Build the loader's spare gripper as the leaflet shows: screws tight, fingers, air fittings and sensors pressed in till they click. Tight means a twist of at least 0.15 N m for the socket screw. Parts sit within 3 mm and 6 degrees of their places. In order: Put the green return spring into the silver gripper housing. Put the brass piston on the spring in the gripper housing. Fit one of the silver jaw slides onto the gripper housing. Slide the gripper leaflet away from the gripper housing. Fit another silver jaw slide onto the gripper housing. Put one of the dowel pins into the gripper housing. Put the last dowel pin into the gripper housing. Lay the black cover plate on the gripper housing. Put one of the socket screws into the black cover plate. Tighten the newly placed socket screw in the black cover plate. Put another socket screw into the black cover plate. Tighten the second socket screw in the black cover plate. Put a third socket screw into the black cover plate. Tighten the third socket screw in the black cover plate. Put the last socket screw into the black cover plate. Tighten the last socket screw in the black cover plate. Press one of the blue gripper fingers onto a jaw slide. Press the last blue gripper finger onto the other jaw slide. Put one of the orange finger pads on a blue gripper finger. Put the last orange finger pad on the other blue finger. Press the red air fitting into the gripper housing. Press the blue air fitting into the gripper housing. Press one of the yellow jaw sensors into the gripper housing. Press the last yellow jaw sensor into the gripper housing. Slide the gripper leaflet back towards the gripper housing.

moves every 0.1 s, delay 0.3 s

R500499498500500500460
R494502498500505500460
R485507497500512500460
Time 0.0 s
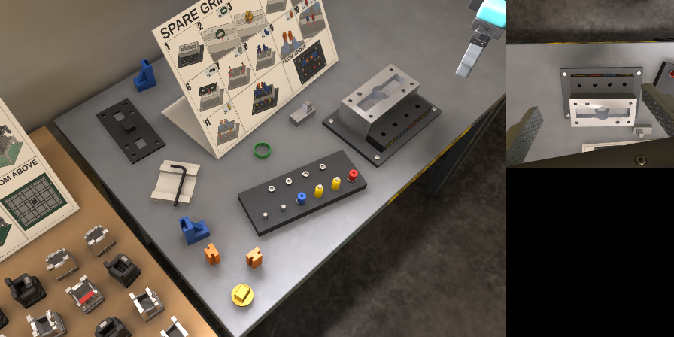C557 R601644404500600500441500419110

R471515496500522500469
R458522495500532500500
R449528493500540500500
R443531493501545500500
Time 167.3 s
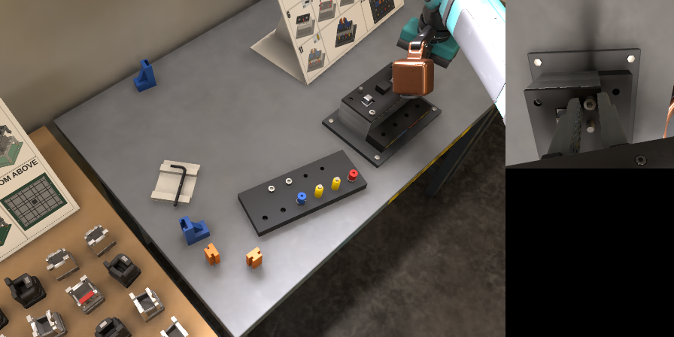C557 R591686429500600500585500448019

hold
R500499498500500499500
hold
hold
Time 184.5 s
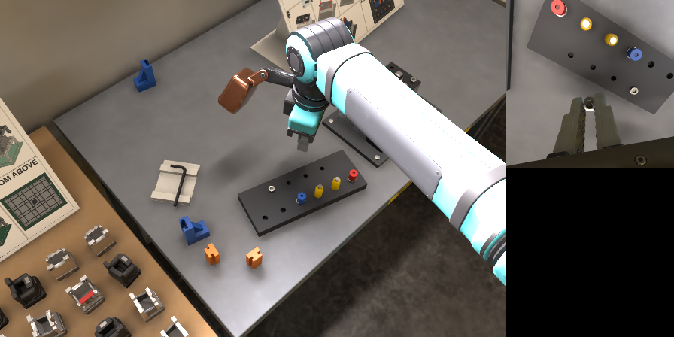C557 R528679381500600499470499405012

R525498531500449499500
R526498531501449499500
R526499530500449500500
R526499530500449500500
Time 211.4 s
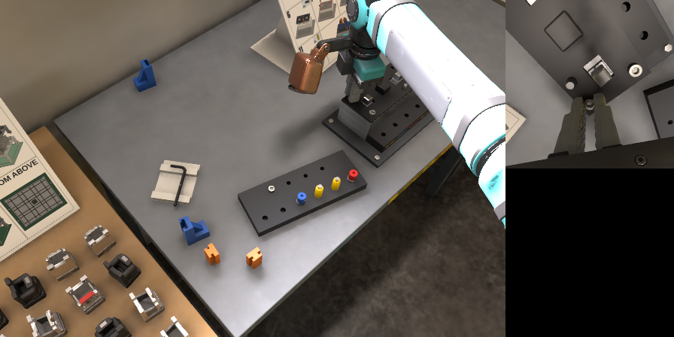C557 R555686416500600498507498400011

R500499498501572500500
R500499498501572500500
R500499498500572500500
R500499498500571500500
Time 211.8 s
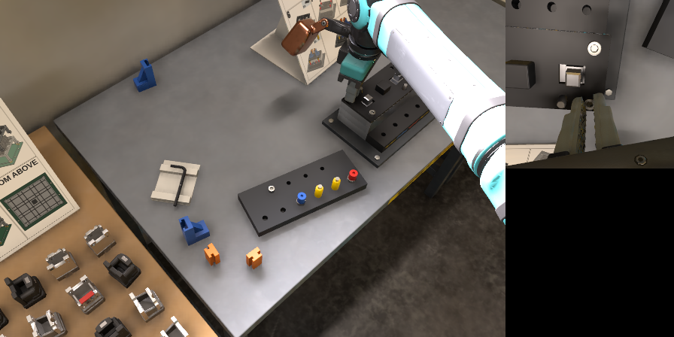C557 R555686416500600499440499420011

R500499498500571500500
R500499499500572500500
R500499499500572500500
R500499499500572500500
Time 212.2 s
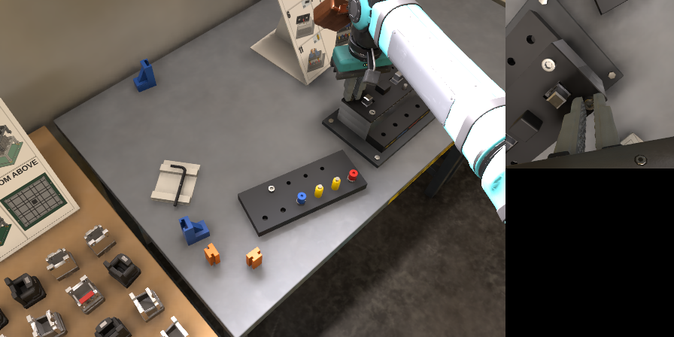C557 R555686416499600500401499489011

R500499499500571499500
R500499499500571499500
R500499498500571500500
R500499498500572500500
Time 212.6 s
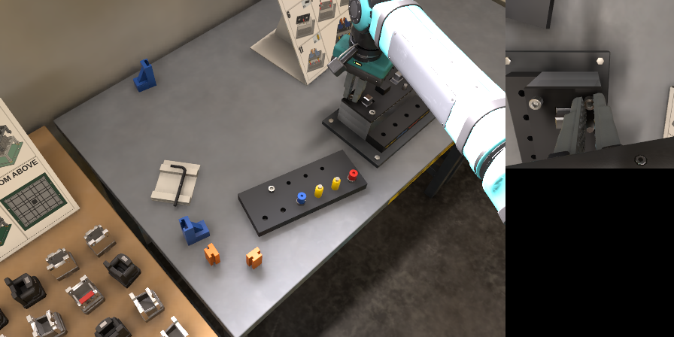C557 R555686416499600501424499566011

R500499498500572500500
R500499498499572500500
R500499498499571500500
R500499498499571500500
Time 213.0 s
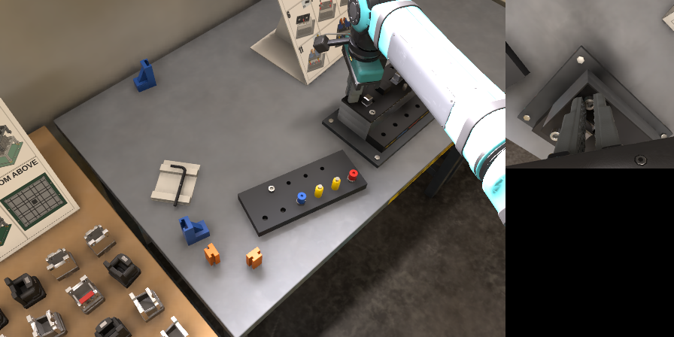C557 R555686416500600502506499600011

R500499498499568500500
R500499498500549501500
R500499498500527501500
hold
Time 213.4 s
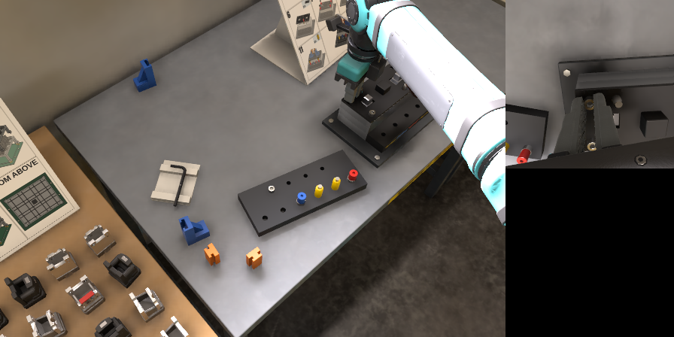C557 R555686416501600501570499571011

hold
hold
hold
R500499498499490500510
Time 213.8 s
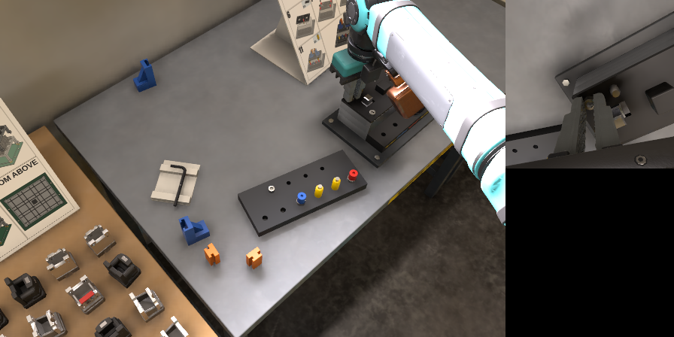C557 R555686416501600501590499544011

R500499498499478500508
R500499499500460500500
R501498499500446500500
R501498499500436500500
R500498499500432500500
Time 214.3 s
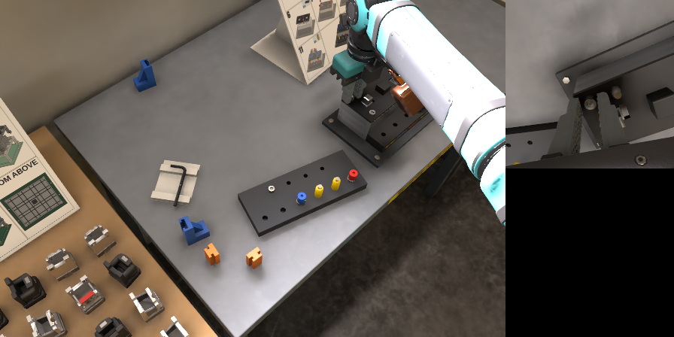C557 R555686416501600500583499556019

R500499499501431500500
R500498499501431500500
R500498498501432500500
R500498498500432500500
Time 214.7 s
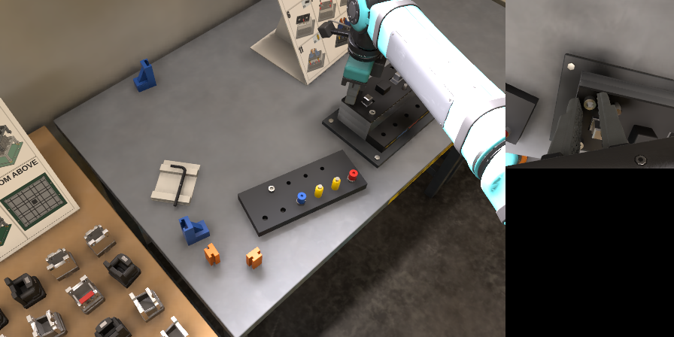C557 R555686416500600500527500596019

R500499498500432500500
R500499499500431500500
R500499499501431501500
R500498499501431501500
